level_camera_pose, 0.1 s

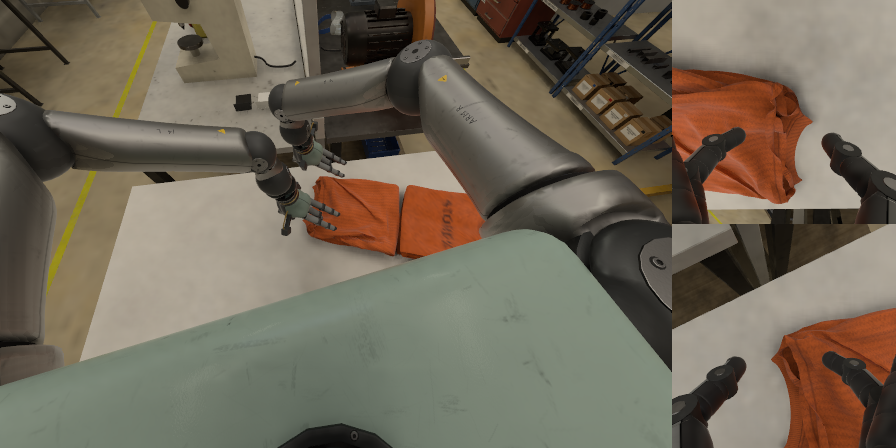R -73 623 537, 13 94 30, 97 -6 -23, 69, tips 0 -44 145, 23 101 131, 0 42 147, -23 103 129. L -98 625 329, 16 98 9, -97 14 22, 69, tips 0 44 145, 23 -101 131, 0 -43 147, -23 -103 129. Base. Camera 736, 0 90 44, 100 0 0
R482656384513594530597494477069t500500500i500500500m500500500r500500500 L476656332516598509403514522069t500500500i500500500m500500500r500500500 B500500500

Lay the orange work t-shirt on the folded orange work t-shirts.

R485654384513595530597494477069i500503497r500501500 L478655332516598508403514522070i500498498
